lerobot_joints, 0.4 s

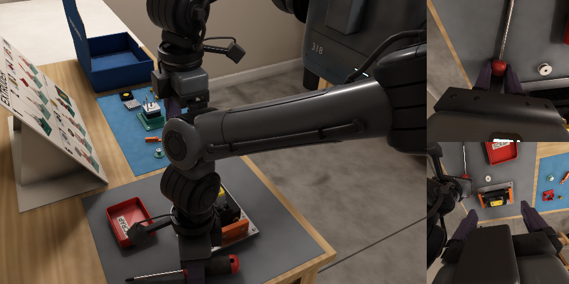R joints 146 -8 -136 95 -29 51 -162, 462 35 228, 0 0 -100, 0 -100 0, 94. L joints 108 24 -127 96 -59 13 -39, 508 161 13, 0 0 -100, -34 -94 0, 29. Torso joints 523. Base. Camera 657 525 595, -36 -71 -60, -89 45 0
{"right_j1.pos": 146.0, "right_j2.pos": -7.6, "right_j3.pos": -136.2, "right_j4.pos": 95.1, "right_j5.pos": -29.3, "right_j6.pos": 50.9, "right_j7.pos": -162.3, "right_grip.pos": 100, "left_j1.pos": 107.7, "left_j2.pos": 24.1, "left_j3.pos": -127.0, "left_j4.pos": 96.1, "left_j5.pos": -59.1, "left_j6.pos": 13.0, "left_j7.pos": -39.5, "left_grip.pos": 31, "t1.pos": 523.4, "forward.pos": 0.0, "left.pos": 0.0, "turn_left.pos": 0.0}

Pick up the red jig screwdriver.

{"right_j1.pos": 146.0, "right_j2.pos": -7.6, "right_j3.pos": -136.2, "right_j4.pos": 95.1, "right_j5.pos": -29.3, "right_j6.pos": 50.9, "right_j7.pos": -162.3, "right_grip.pos": 100, "left_j1.pos": 108.9, "left_j2.pos": 24.3, "left_j3.pos": -126.4, "left_j4.pos": 96.5, "left_j5.pos": -60.3, "left_j6.pos": 14.2, "left_j7.pos": -39.0, "left_grip.pos": 0, "t1.pos": 523.5, "forward.pos": -0.1, "left.pos": -0.3, "turn_left.pos": 0.0}
